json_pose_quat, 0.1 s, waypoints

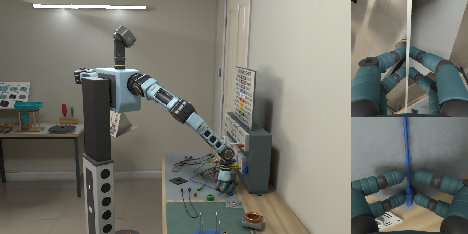R 324 -619 -4, 1 -8 -100, 99 14 0, 12, tips 19 -14 107, 19 14 107, -19 14 107, -19 -14 107. L 247 518 360, -25 0 -97, 97 0 -25, 0, tips 19 4 129, 19 -9 129, -19 -9 130, -19 3 129. Base. Camera -769 -1655 713, 58 79 -21, 81 -59 1
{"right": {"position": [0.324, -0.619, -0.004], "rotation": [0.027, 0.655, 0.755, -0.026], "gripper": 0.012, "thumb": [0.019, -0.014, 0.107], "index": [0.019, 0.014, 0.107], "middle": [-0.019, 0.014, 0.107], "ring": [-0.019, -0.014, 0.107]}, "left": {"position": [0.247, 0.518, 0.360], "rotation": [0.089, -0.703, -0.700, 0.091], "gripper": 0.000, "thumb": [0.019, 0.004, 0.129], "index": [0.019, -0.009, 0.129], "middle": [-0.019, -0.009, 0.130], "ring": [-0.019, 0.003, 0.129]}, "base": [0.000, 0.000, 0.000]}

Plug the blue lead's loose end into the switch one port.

{"right": {"position": [0.323, -0.619, -0.006], "rotation": [0.029, 0.654, 0.755, -0.027], "gripper": 0.011, "thumb": [0.019, -0.014, 0.108], "index": [0.019, 0.013, 0.107], "middle": [-0.019, 0.013, 0.107], "ring": [-0.019, -0.013, 0.107]}, "left": {"position": [0.248, 0.518, 0.361], "rotation": [0.088, -0.703, -0.700, 0.090], "thumb": [0.019, -0.014, 0.118], "index": [0.019, 0.024, 0.105], "middle": [-0.018, 0.029, 0.097], "ring": [-0.019, -0.031, 0.102]}, "base": [0.000, 0.001, 0.000]}
